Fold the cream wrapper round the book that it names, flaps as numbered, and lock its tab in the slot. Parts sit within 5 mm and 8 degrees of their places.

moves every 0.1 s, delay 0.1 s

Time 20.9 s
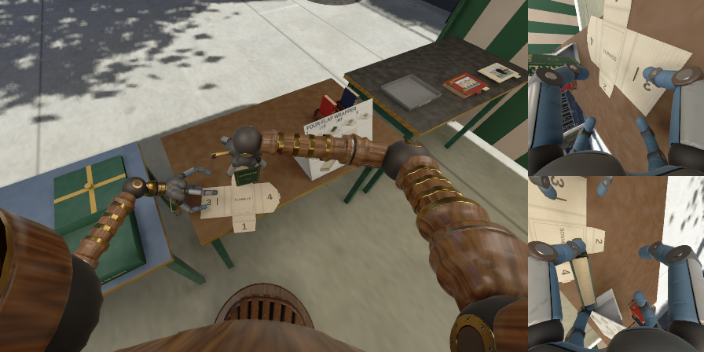C557 R479673384488584552555462574131t500418679i568500679m500568679r419505679e591615333 L436716372575559531489557419131t500576679i575500679m500425679r425500679e371652249

R496516457501505500500 L510501492e494496497
R496519460501505500500 L504501496e493494503
R496522466502505500500 L501505499e494495507
R497524472502505500500 L501510499e496496508
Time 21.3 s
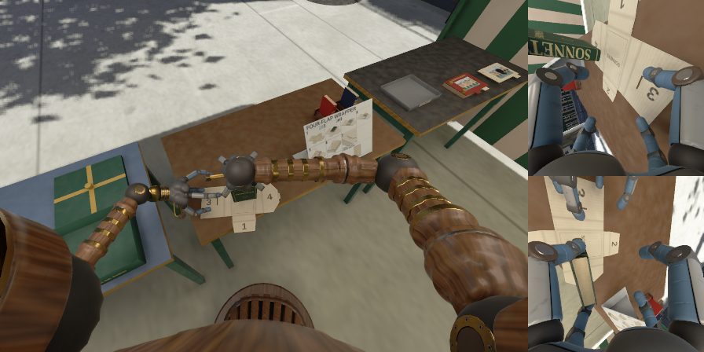C557 R477682368491583556561460569131t500418679i568500679m500568679r419505679e587624330 L439718371576556533491559419131t500576679i575500679m500425679r425500679e368649249

R498524478501504500500 L501510499e496497507
R498521486500503500500 L500507499e495496507
R500515492 L501506499e495495507
R501509495500501499500 L501504499e495495507
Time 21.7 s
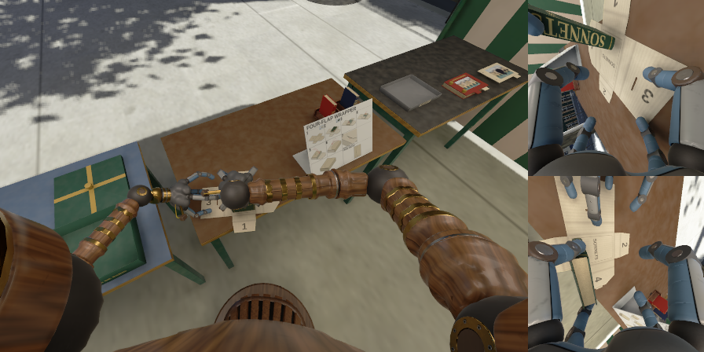C557 R476692361494582557564459565131t500418679i568500679m500568679r419505679e584630326 L439722371576556533491559419131t500576679i575500679m500425679r425500679e366647251

R501507496 L501503499e494495506
R500506497 L500503499e495495506
R500503505 Lt500502501e498498504
R499500515 L501502499t500503501
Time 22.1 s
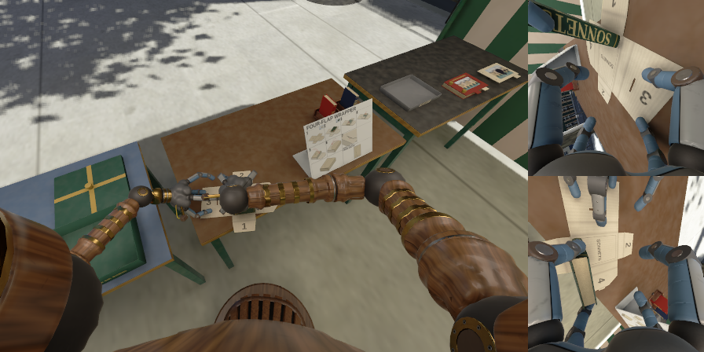C557 R476695362495582557564459565131t500418679i568500679m500568679r419505679e583631326 L439723371576556532491558419129t500573679i575500679m500425679r425499679e364645253

R498501525
R498503532e497493506 Lt500505500r499502500
R497510536500500501500e495492507
R497516538e492496505 Lt500506500
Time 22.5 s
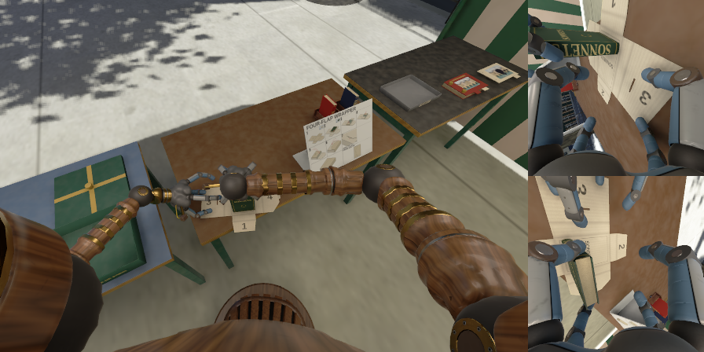C557 R474696376495582556564460565129t500419678i568500679m500568679r419506679e582628329 L439723371576556532491558419129t500573679i575500679m500425679r425499679e363645254

R498526536e489501502 Lt500506500r498503500
R498534532t500504501i503500500m500503500r509492500e487504500 Lt500507500
R499540526t500502501i506500500m500506500r506491500e486508497
R499534522i505500500m500505500r508495500e486508496 Lt500508500
